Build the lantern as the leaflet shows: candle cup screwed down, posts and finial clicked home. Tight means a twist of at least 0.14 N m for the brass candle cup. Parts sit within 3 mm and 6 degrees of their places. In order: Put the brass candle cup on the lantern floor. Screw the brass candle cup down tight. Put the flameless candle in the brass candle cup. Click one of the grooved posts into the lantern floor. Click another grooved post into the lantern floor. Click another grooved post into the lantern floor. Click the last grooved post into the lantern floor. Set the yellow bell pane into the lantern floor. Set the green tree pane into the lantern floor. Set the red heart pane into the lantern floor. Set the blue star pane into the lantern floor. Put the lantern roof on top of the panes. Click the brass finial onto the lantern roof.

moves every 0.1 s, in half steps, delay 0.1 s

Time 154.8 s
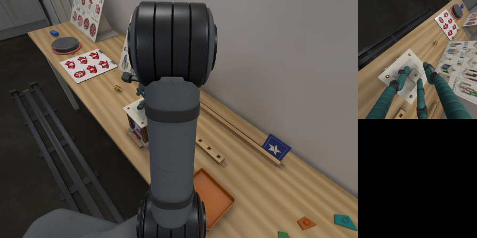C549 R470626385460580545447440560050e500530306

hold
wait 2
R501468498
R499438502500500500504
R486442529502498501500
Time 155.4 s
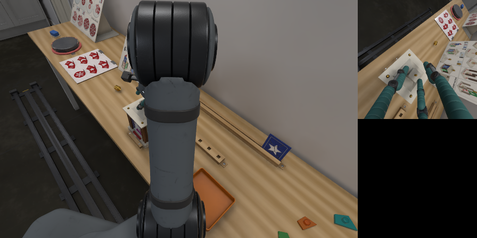C549 R470624384460580545447440560050e499529304

R466462562502496501500
R452482583501494503500
R448492588503494503500
R449496586505496504500
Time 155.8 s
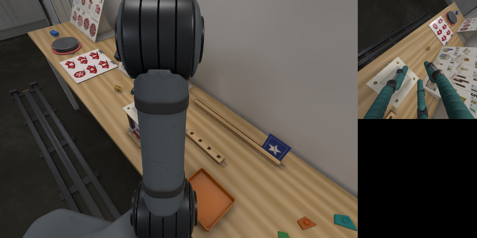C549 R464614395458579544445439558054e495530310

R448498588507496505500
R447500590507496505500
R448500588507496505500
R448500588507496505500
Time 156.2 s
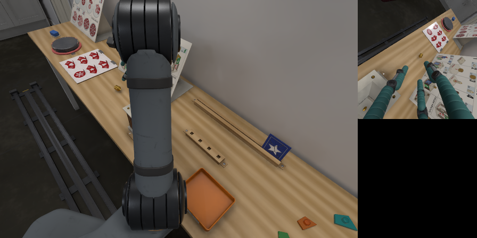C549 R452614414454577544445436554054e489536327

R451504587507496505500
R453524581507496505500
R458548572507496505500
R468570556507496505500
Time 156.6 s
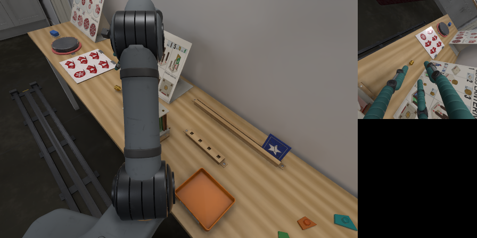C549 R441616433450575544445433550054e482547343

R479584541506496506500
R486592527506496506500
R490596522507496505500
R490598518505496504500
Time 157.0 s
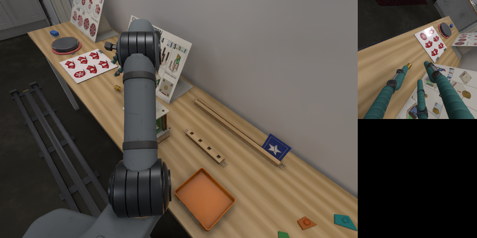C549 R435634442445571544445430546054e480562354

R492594516505496504500
R495568513
R500536506504500501500
R499514502502500501500
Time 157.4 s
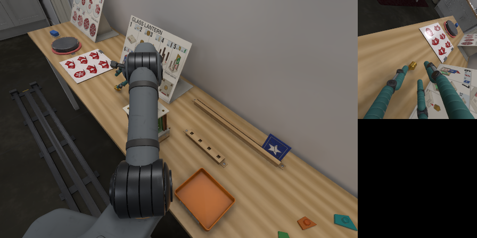C549 R433653446442569544446427542054e480578360

R502506501
R499504502
hold
hold
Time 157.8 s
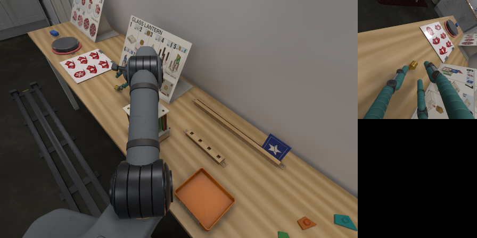C549 R433655446442568544446427542054e480580360

hold
R482516504500498500500
R464532511
R461542516
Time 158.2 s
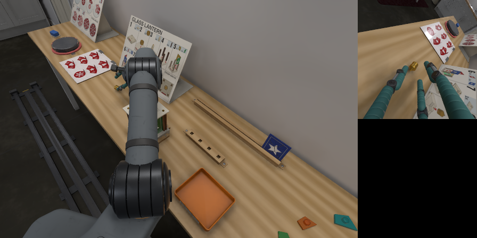C549 R430657447441568544445427541054e479581361

R471542517
R484532516
R490518509
R494508504
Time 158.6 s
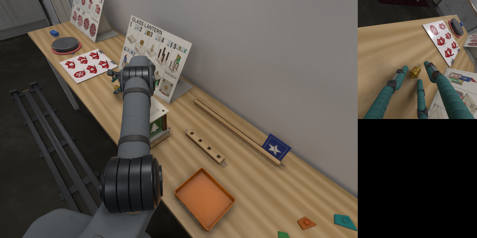C549 R425665450442568544445427541054e474590364

hold
hold
R495506502500500500460
R495508502500500500460
R495508502500500500460
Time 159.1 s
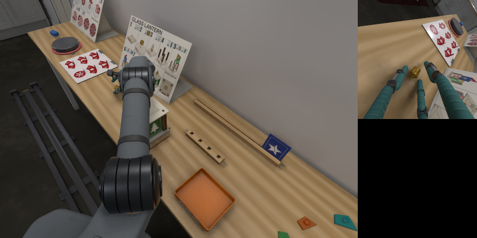C549 R424665450442568544445427541054e473591364

R495506502501500503460
R497502501501498503460
R502500501
hold
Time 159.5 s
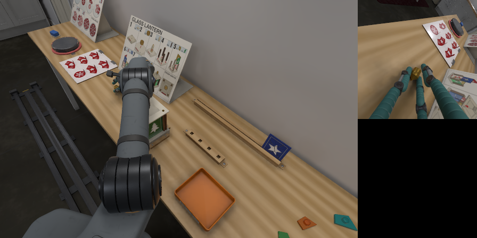C549 R423666450441568544445427541032e473592365

hold
hold
hold
hold
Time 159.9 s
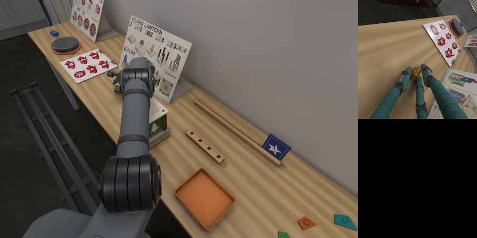C549 R424666450441568544445427541031e473592365

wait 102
R500494500
R500468500501500498500
R503442499502500494500
R505430493508496484500
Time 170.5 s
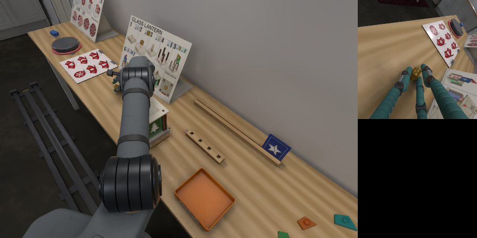C549 R424663451441568544445427540031e473590364

R506432489514492473500
R508432488517490470500
R508432488515490469500
R510432491515490469500
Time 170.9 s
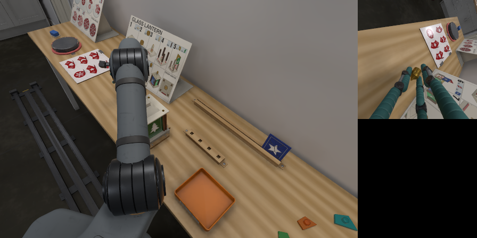C549 R425648449451572549432433531031e471572359

R510434491516490467500
R508434490518490468500
R508432490518492468500
R508434488515492469500
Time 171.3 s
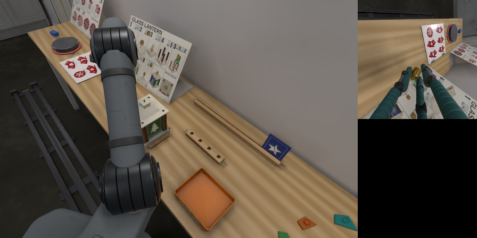C549 R427633447465575555416448517031e466557352

R508438488515490469500
R513444486516490467500
R515448480516492467500e478456459
R517454474514492467500
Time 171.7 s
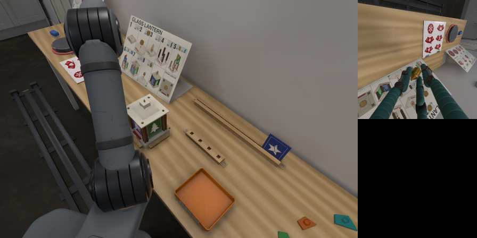C549 R430620444478575563406467506031e461545344

R521462469509490467500
R524472462501490466500
R529480453498492463500
R534488446496492463500
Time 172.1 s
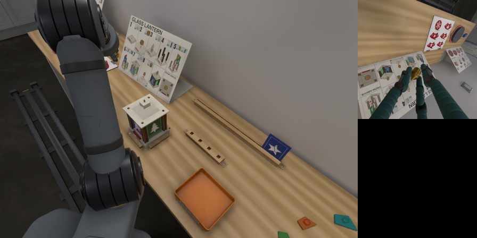C549 R434611437491574567400491497031e458536334

R537494443495492465500
R539500442495492465500
R540502440495492465500
R537500437494492464500
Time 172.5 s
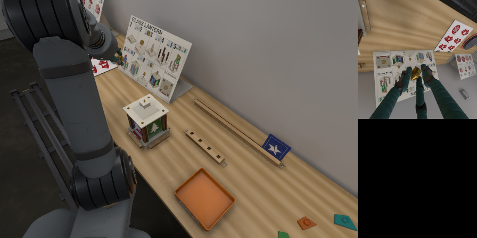C549 R442609425506575566402517490031e455531325

R539500437489490464500
R539502437484490467500
R540504435481490468500
R539502437481490470500
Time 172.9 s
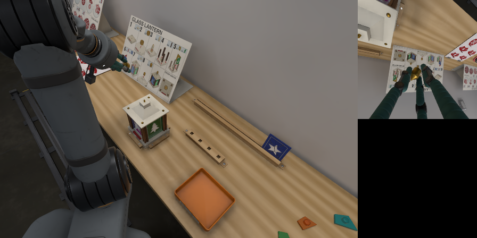C549 R451609411520576562411540480031e455527316

R536502439481490470500
R535502442481490468500
R534504444481490468500
R536510440478490471500
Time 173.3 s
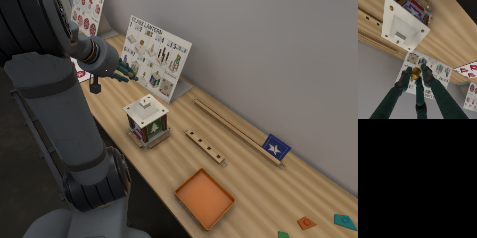C549 R459610398533577554424556467031e456525310

R540516435478492473500
R536526440478492478500
R527532454481492483500
R515528476487496489500
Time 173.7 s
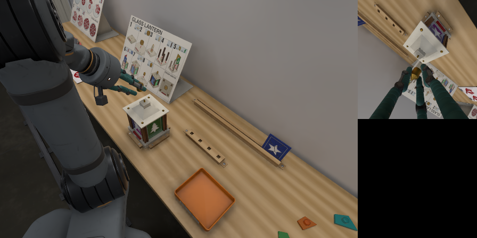C549 R467613385545577546439564453031e456525306

R505518493
R501510498
R501506498
hold
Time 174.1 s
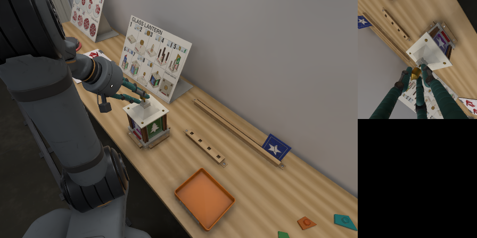C549 R469618381548577542443564448031e455525308

R500502500
hold
hold
hold
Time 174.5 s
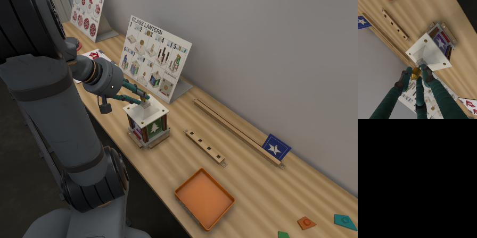C549 R469618381548577542443564448031e455525309

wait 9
R501504503
R501510503499502502500
R501510503
R500506500
R501506498
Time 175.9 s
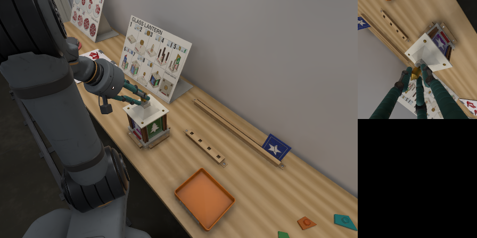C549 R469620382547578541442563449031e454526310

R501508498
R500512500
R499514502
R501516503
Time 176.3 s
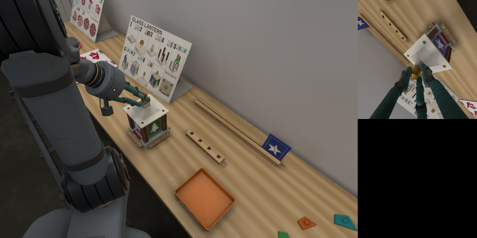C549 R469622382547578542442563449031e454526311

R503522503
R504524506
R506528506
hold
